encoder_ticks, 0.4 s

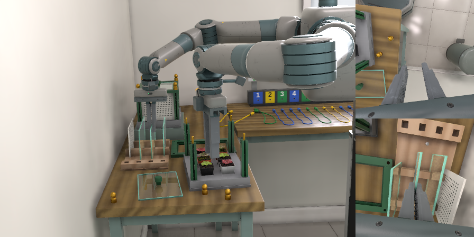R joints 92 21 -110 77 -85 71 -43, 704 -124 112, 2 0 -100, 99 14 2, 3. L joints 94 76 -97 132 -91 87 -102, 422 388 194, 0 -1 -100, -38 93 -1, 33. Torso joints 785. Base. Camera 334 1522 586, 15 -96 -25, -99 -14 -5
3100,2292,796,2929,1083,2855,1560,3,3113,2918,948,3554,1008,3035,890,33,785,0,0,2048

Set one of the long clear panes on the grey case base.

3129,2298,807,2948,1098,2881,1568,0,3113,2918,948,3555,1008,3035,890,33,785,0,0,2048
